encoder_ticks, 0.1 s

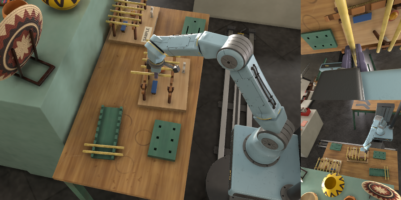R joints 24 35 5 86 -23 70 -41, 585 -203 226, 0 0 -100, 7 -100 0, 11. Torso joints 509. Base. Camera 453 585 1294, 11 -52 -85, -98 -19 0
2326,2447,2108,3023,1788,2841,1576,11,509,0,0,2048

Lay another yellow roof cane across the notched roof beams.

2374,2446,2104,3048,1800,2811,1539,0,509,0,0,2048
